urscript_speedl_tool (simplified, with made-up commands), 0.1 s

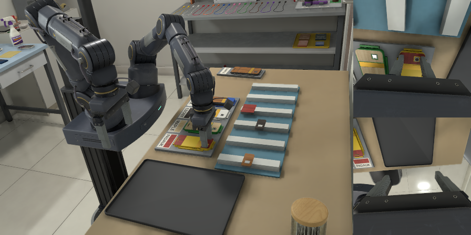R -232 485 804, 0 100 0, -38 0 -92, 110. L 11 679 997, 0 100 0, -38 0 -92, 39. Base. Camera 712, -7 50 86, 99 14 0

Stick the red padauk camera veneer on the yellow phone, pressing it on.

right: speedl(in_tool([0.000, 0.000, 0.000, 0.00, 0.00, 0.00]), a=5)
right: rq_move(0)
left: speedl(in_tool([0.017, -0.061, -0.096, 0.00, 0.00, 0.00]), a=5)
left: rq_move(164)
set_base([0.000, 0.000, 0.00])
